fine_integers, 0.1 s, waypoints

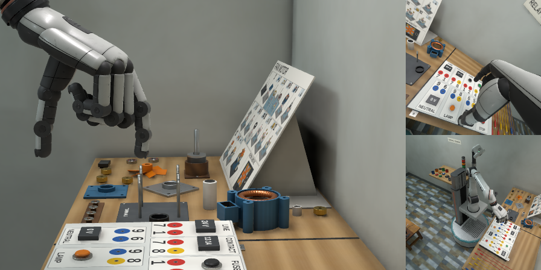R 491 -170 207, 0 0 -100, 100 -1 0, 82, tips 22 -7 177, 22 131 178, 9 62 105, -15 57 94, -31 56 85. Base. Camera 672 -1046 390, -4 98 -19, 100 4 0
49069,-16975,20654,-22274,-22142,2,8180,2166,-654,17655,2152,13118,17789,880,6195,10542,-1451,5670,9415,-3069,5562,8456,0,0,0

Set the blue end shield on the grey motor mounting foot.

49503,-13532,20313,-22215,-22211,5,6525,2166,546,17656,2152,11818,17789,842,6180,10531,-1461,5672,9414,-3004,5493,8465,-58,21,0
